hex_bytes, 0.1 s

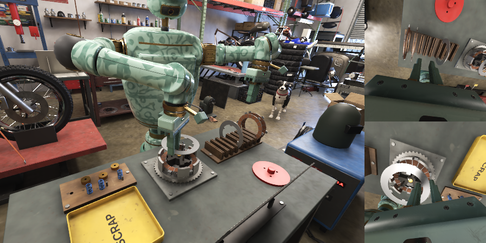R -7 317 468, 1 100 2, -41 2 -91, 23. L 305 226 729, -8 99 -8, -79 -11 -61, 20. Base. Camera 1304, 3 43 90, 100 -6 0

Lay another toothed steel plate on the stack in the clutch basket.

7FF807873800800800FFF80E7888AC8607EC821D1F800800800
